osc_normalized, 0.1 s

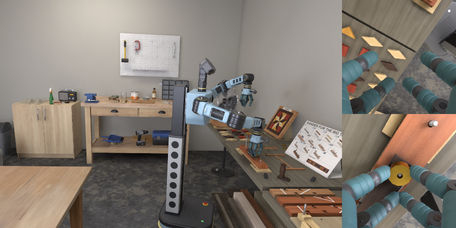R 460 -126 72, 0 0 -100, -62 -79 0, 18, tips 19 -16 130, 19 19 130, -19 4 130, -19 -5 130. L 394 250 347, 0 -1 -100, -69 -73 0, 48, tips 19 32 131, 19 -32 131, -19 -13 131, -19 13 131. Base. Camera 236 -1767 660, -22 95 -21, 97 23 4

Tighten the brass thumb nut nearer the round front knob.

[0.007, 0.000, 0.000, 0.000, 0.000, -0.042, 0.94, 0.000, 0.000, 0.000, 0.000, 0.000, 0.000, 0.000, 0.000, 0.000, 0.000, 0.000, 0.000, 0.000, 0.000, 0.000, 0.000, 0.000, 0.000, 0.14, 0.000, 0.000, 0.000, 0.000, 0.000, 0.000, 0.000, 0.000, 0.000, 0.000, 0.000, 0.000, 0.000, 0.000, 0.000]
